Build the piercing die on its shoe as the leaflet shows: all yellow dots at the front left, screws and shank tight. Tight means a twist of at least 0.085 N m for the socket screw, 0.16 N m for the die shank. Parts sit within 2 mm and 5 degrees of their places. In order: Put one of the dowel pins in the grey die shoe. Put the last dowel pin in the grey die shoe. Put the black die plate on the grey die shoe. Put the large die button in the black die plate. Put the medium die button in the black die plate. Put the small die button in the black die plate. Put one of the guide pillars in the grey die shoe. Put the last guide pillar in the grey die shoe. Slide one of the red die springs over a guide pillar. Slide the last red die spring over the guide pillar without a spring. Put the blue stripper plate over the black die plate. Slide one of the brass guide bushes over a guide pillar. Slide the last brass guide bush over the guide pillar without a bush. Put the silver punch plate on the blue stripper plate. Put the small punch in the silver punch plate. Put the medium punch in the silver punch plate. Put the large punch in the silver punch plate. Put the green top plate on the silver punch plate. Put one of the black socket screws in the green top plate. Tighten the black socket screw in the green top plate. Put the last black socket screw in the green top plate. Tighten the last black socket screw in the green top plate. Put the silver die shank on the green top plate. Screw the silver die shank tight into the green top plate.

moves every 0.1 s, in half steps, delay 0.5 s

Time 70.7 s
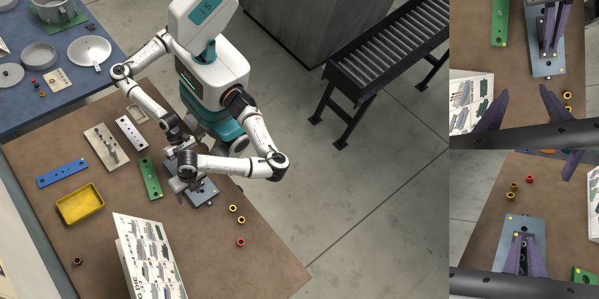C559 R494850418540573445420500440013e414796509 L489823387500600500580500560067e562771394

hold
R500500500500500500515
R500500500500500500512
hold
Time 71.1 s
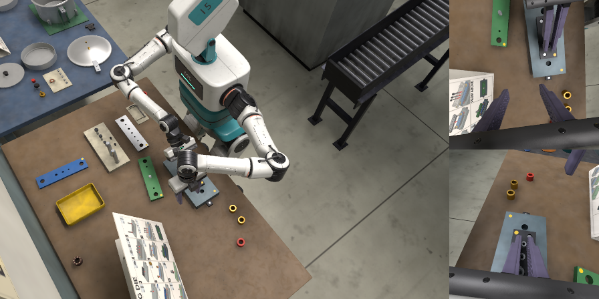C559 R494852418540573445420500440013e414797509 L489823387500600500580500560067e562771394

hold
hold
hold
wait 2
R498474503503500502500 L486484510500500500467
